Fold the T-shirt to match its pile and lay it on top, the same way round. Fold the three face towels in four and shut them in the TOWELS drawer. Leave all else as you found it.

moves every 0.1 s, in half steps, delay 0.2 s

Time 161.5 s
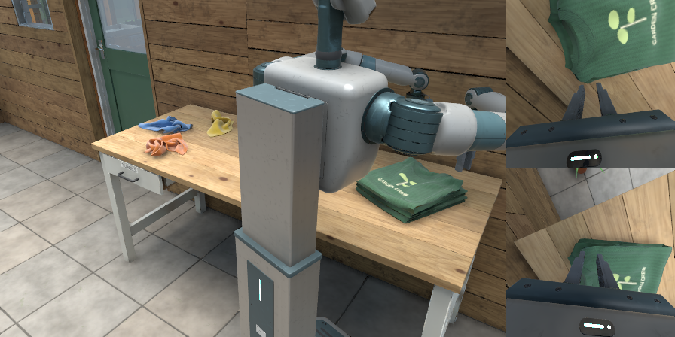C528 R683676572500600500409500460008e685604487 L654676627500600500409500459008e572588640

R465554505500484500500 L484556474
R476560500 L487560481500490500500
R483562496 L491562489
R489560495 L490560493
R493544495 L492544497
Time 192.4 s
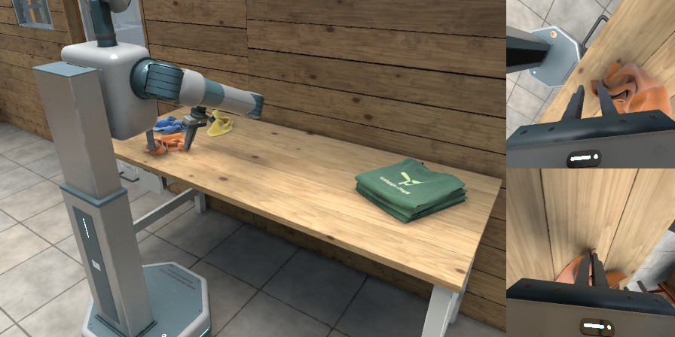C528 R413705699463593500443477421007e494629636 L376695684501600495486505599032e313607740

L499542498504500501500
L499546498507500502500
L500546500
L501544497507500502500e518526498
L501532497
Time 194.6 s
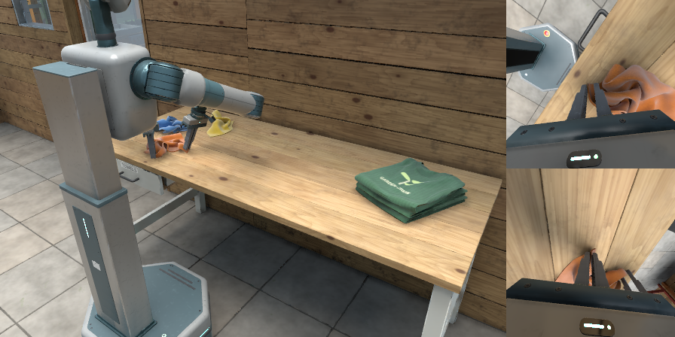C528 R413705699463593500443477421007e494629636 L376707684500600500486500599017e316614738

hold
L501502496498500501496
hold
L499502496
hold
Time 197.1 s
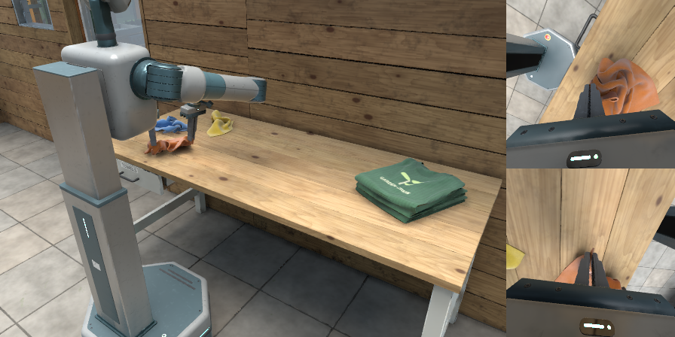C528 R422689694484599500444491418006e499612640 L379690688500600499496501600002e317601741

R545458465500488489500 L525456523500516500500
R546458467500488489500 L525456523500516500500
R545460465500488489500 L525458523500514500500
R546460467500490489500 L526458525502514499500
R545460465500490489500 L528458524502514499500
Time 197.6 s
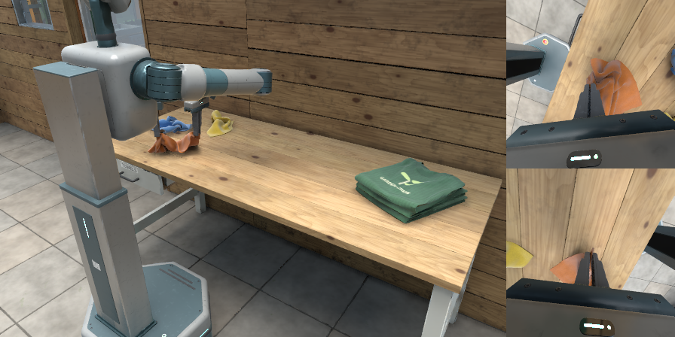C528 R431681688492600500451496413006e504604636 L384682693500600499507501600002e318593743

R545460465501490491500 L528458524502514499500
R544460468501490491500 L525460523500512500500
R532472476 L518470515
R518482485
hold
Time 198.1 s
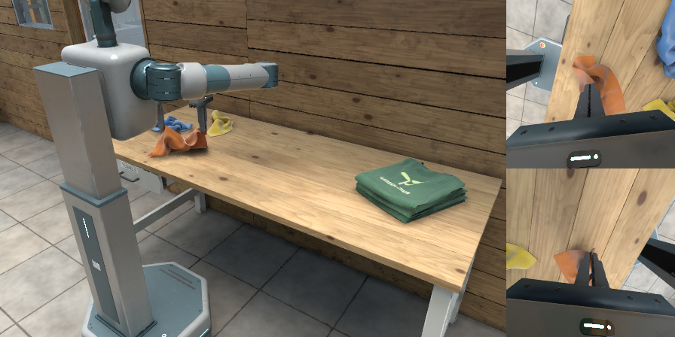C528 R440673682499600501457500410006e510598632 L389674698500600499516501599002e319587743

hold
hold
hold
hold
hold
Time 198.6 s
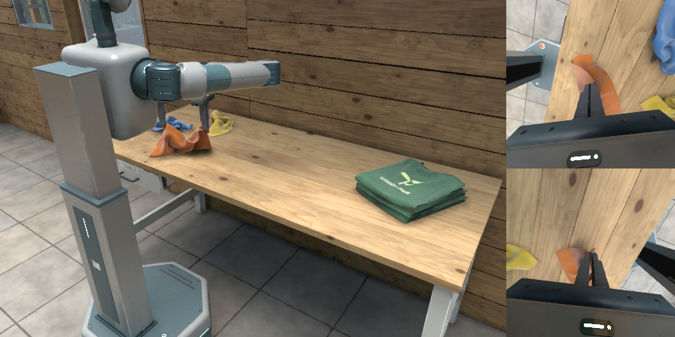C528 R442672681500600500458500409006e510597631 L389672699500600499517501599002e320586743

hold
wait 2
R514474491 L511474500500508500500
R527450486500502500500 L523448505501516502500
R540428482 L534428507501522502500
R548422481500504500500 L542420506503524501500e535442503
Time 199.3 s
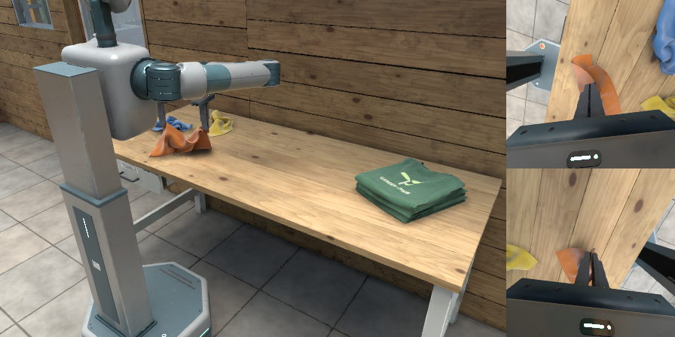C528 R442670680500600500458500409006e512595630 L390671699500600499519501598002e321584743

R552422480 L547420507502524499500e536442500
R555422481500504500500 L550422510502524499500
R555426483499504498500 L553426511500524500500
R558428484499504498500 L557426512500526500500
R562430483497506499500 L561430511500526500500
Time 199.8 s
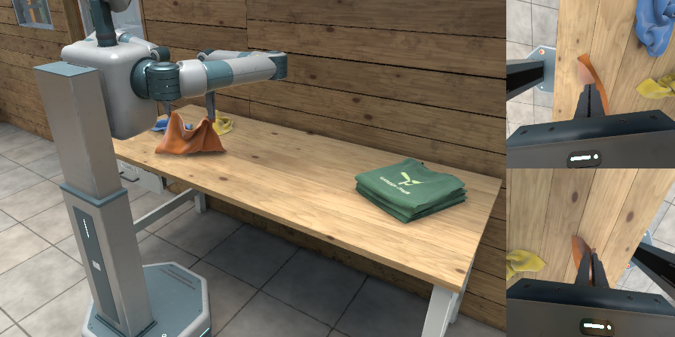C528 R452656677500600500455500410006e518585622 L399656701500600500534500594002e328573743

R564432484498506501500 L564432514502524499500
R567436485500508500500 L568436512502520499500
R569440485500510500500e524462447 L570438514502516499500
R569444486500510500500 L572442513500514500500
R569446491500512500500 L575444514500512500500e561468487
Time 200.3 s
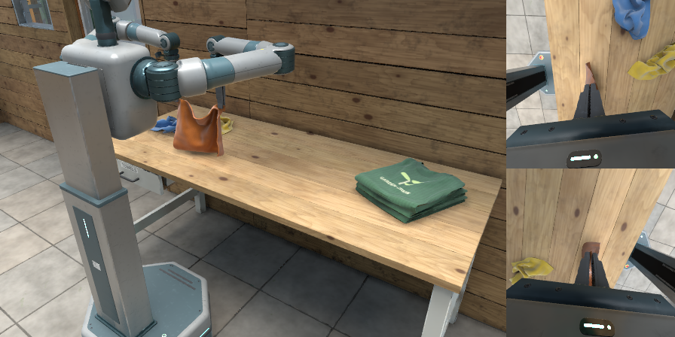C528 R465643675500600500452500412006e523577612 L411643704500600500548500588002e337566742

R569448493500512500500 L577450515500512500500
R571452492499512498500 L578452517502510499500
R572454494499510498500 L580456517502510499500
R574458493499510498500 L582458516501510497500
R573460496500510500500 L582462516499512498500
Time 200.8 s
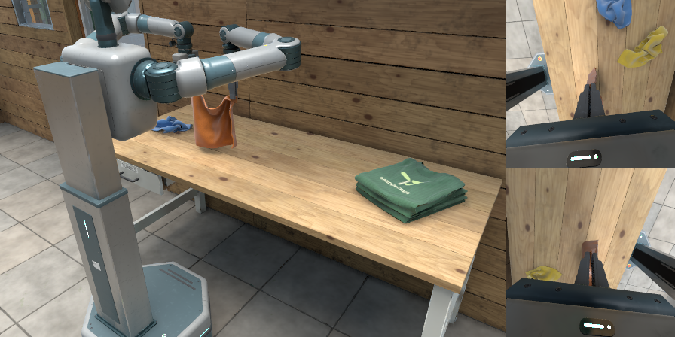C528 R479632673500600500445500416006e527572602 L426633708499600500555500583002e350560740

R569464497500510500500 L577466515500510500500
R550474497 L556476510502508499500
hold
L511492500
hold
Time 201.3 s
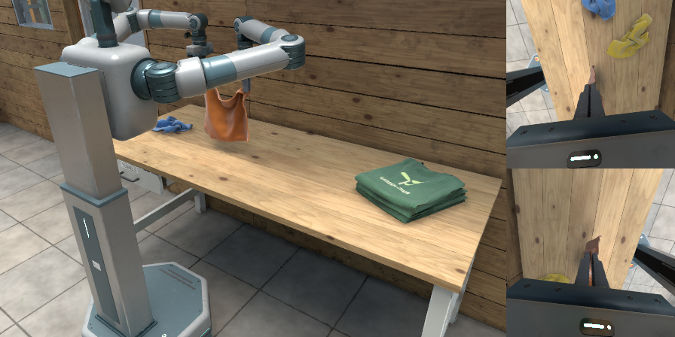C528 R492626673500600499440499420006e529570597 L441626711499600500560501580002e361558736

hold
hold
hold
hold
L496498499
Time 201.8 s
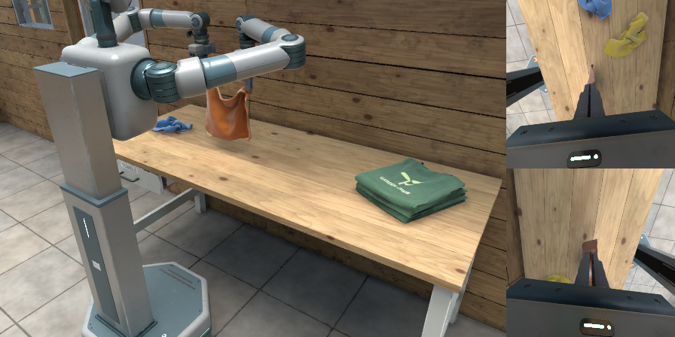C528 R493626673500600499440500420006e529570597 L442626711500600501561500579002e361558736

R496498499 L496500501
hold
hold
L497498499
hold
